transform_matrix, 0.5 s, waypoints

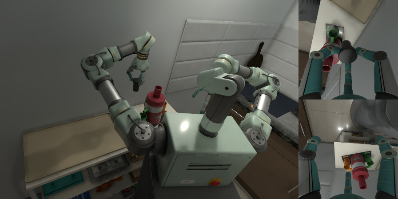R 340 -161 1147, 0 0 -100, 0 100 0, 142, tips 0 -82 147, 71 41 147, -71 41 147. L 502 206 1157, 10 5 -99, 10 99 6, 43, tips 0 29 146, 27 -15 146, -25 -14 146. Base. Camera -342 305 1672, 78 -18 -60, -10 -98 17
right matrix: -1.000 0.003 0.000 0.340 0.003 1.000 0.001 -0.161 0.000 0.001 -1.000 1.147; gripper: 0.142; thumb: 0.000 -0.082 0.147; index: 0.071 0.041 0.147; middle: -0.071 0.041 0.147
left matrix: -0.990 0.102 0.098 0.502 0.107 0.993 0.049 0.206 -0.092 0.059 -0.994 1.157; gripper: 0.043; thumb: 0.000 0.029 0.146; index: 0.027 -0.015 0.146; middle: -0.025 -0.014 0.146
base: 0.000 0.000 0.000

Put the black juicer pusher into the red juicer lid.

right matrix: -1.000 0.003 0.000 0.340 0.003 1.000 0.001 -0.162 0.000 0.001 -1.000 1.147
left matrix: -0.990 0.102 0.101 0.537 0.107 0.993 0.046 0.064 -0.096 0.056 -0.994 1.188; gripper: 0.028; thumb: 0.000 0.016 0.142; index: 0.012 -0.006 0.139; middle: -0.009 -0.006 0.140
